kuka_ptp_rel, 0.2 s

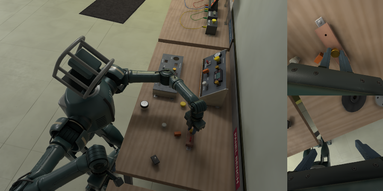R joints 152 70 -115 109 -59 115 -138, 328 -348 244, 1 0 -100, 0 -100 0, 110. L joints 91 26 -81 70 -92 99 101, 566 155 58, 0 0 -100, 84 -54 0, 23. Torso joints 295. Base. Camera 595 -599 1107, -27 62 -73, 92 40 0

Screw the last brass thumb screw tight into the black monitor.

R: PTP_REL {A1 0.03, A2 0.05, A3 0.01, A4 0.04, A5 0.00, A6 0.02, A7 0.01}
L: PTP_REL {A1 0.73, A2 -0.14, A3 0.29, A4 -0.26, A5 0.35, A6 0.78, A7 0.46}
L: GRIP(1.4)
